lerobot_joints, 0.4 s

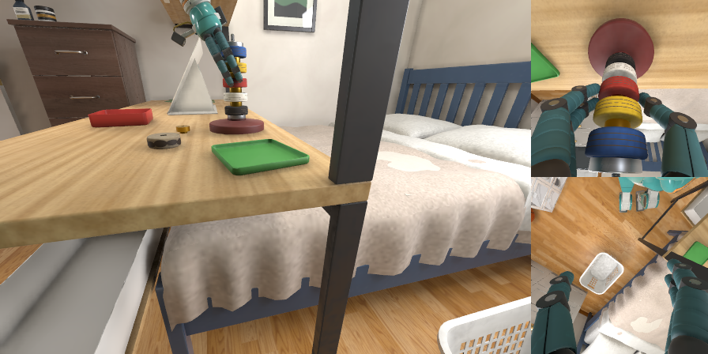R joints 156 73 -67 106 138 -115 -8, 335 -161 363, 0 0 -100, 0 100 0, 126, tips 0 -75 146, 12 74 147, -12 74 147. L joints 103 94 -67 74 -63 76 47, 600 438 126, 28 -33 -90, 75 67 -1, 52, tips 0 35 147, 12 -34 148, -12 -35 148. Torso joints 351. Base. Head 34 23. Camera 167 52 108, 76 52 -39, 56 -83 0
{"right_j1.pos": 155.8, "right_j2.pos": 73.1, "right_j3.pos": -67.3, "right_j4.pos": 106.2, "right_j5.pos": 138.0, "right_j6.pos": -115.3, "right_j7.pos": -7.8, "right_grip.pos": 100, "right_thumb_x.pos": 0.0, "right_thumb_y.pos": -74.9, "right_thumb_z.pos": 145.6, "right_index_x.pos": 11.5, "right_index_y.pos": 73.6, "right_index_z.pos": 146.7, "right_middle_x.pos": -11.5, "right_middle_y.pos": 73.6, "right_middle_z.pos": 146.7, "left_j1.pos": 102.7, "left_j2.pos": 93.9, "left_j3.pos": -67.0, "left_j4.pos": 74.4, "left_j5.pos": -62.9, "left_j6.pos": 76.5, "left_j7.pos": 47.0, "left_grip.pos": 41, "left_thumb_x.pos": 0.0, "left_thumb_y.pos": 34.5, "left_thumb_z.pos": 147.1, "left_index_x.pos": 11.5, "left_index_y.pos": -34.2, "left_index_z.pos": 147.6, "left_middle_x.pos": -11.5, "left_middle_y.pos": -35.1, "left_middle_z.pos": 148.2, "t1.pos": 350.6, "forward.pos": 0.0, "left.pos": 0.0, "turn_left.pos": 0.0, "pan.pos": 34.0, "tilt.pos": 22.8}

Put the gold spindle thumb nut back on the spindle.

{"right_j1.pos": 155.8, "right_j2.pos": 73.1, "right_j3.pos": -67.2, "right_j4.pos": 106.2, "right_j5.pos": 138.0, "right_j6.pos": -115.3, "right_j7.pos": -7.8, "right_grip.pos": 100, "right_thumb_x.pos": 0.0, "right_thumb_y.pos": -74.9, "right_thumb_z.pos": 145.6, "right_index_x.pos": 11.5, "right_index_y.pos": 73.6, "right_index_z.pos": 146.8, "right_middle_x.pos": -11.5, "right_middle_y.pos": 73.6, "right_middle_z.pos": 146.8, "left_j1.pos": 102.6, "left_j2.pos": 93.9, "left_j3.pos": -67.0, "left_j4.pos": 74.4, "left_j5.pos": -62.9, "left_j6.pos": 76.5, "left_j7.pos": 47.0, "left_grip.pos": 100, "left_thumb_x.pos": 0.0, "left_thumb_y.pos": 72.6, "left_thumb_z.pos": 146.2, "left_index_x.pos": 11.5, "left_index_y.pos": -73.3, "left_index_z.pos": 146.6, "left_middle_x.pos": -11.5, "left_middle_y.pos": -73.8, "left_middle_z.pos": 147.1, "t1.pos": 350.6, "forward.pos": 0.0, "left.pos": 0.0, "turn_left.pos": 0.0, "pan.pos": 33.9, "tilt.pos": 22.8}
